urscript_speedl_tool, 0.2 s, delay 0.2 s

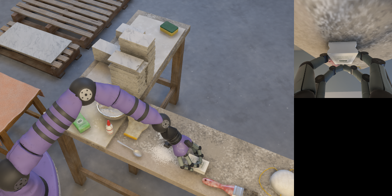R 200 1228 650, 61 73 -30, 45 0 89, 48, tips 18 -32 146, 18 32 146, -18 5 138, -18 -5 138. Camera 1245, -1 78 63, 100 1 0

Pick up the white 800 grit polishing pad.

speedl(in_tool([-0.015, 0.003, -0.030, 0.00, 0.00, 0.00]), a=5)
rq_move(185)
set_thumb([0.000, -0.041, 0.016])
set_index([0.000, 0.057, 0.022])
set_middle([0.000, 0.047, 0.016])
set_ring([0.000, -0.051, 0.015])
